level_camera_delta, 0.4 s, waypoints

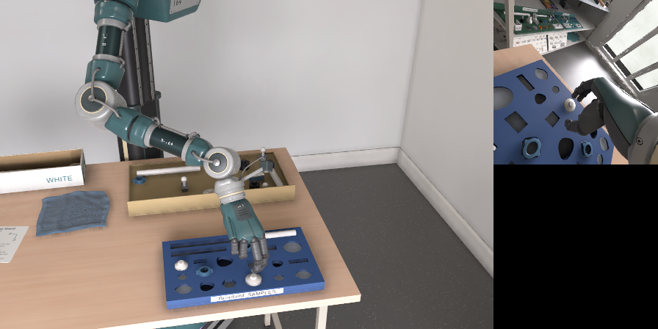R 7 791 971, 0 100 0, 46 0 -89, 48, tips 15 16 124, 24 78 125, 6 79 126, -10 41 60, -22 40 54. Base. Camera 1600, 0 49 87, 100 0 0

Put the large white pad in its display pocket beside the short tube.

R466491604500480500502t500499500i500501500m500500500r500499506l501500504 B500500500
